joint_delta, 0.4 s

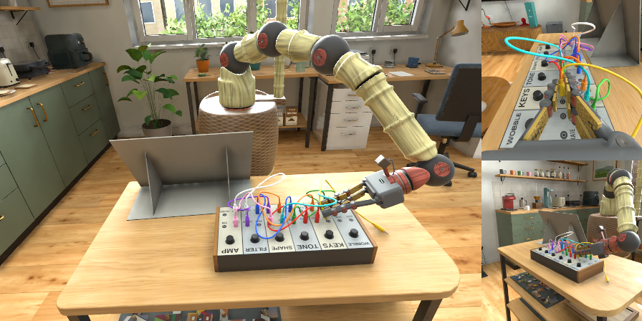R joints -39 69 19 44 -47 100 -36, 634 229 103, 0 -92 -39, -100 0 0, 10. Torso joints 243. Base. Camera 1210 -8 576, -88 1 -48, 3 100 -4

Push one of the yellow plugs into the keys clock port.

R513416534558558393503497 B500500500
